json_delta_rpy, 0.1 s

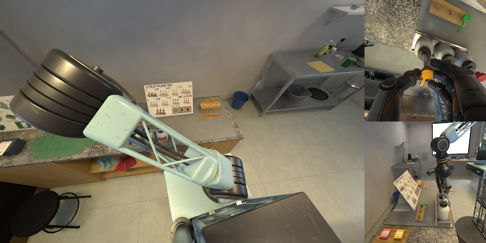R 540 425 266, -17 -7 -98, 14 -99 5, 26, tips 0 -21 176, 30 20 177, 0 29 179, -30 18 177. Base. Camera 10 185 940, 56 -15 -81, -26 -97 0

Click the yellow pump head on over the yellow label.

{"arm": {"grip": 0.08}}
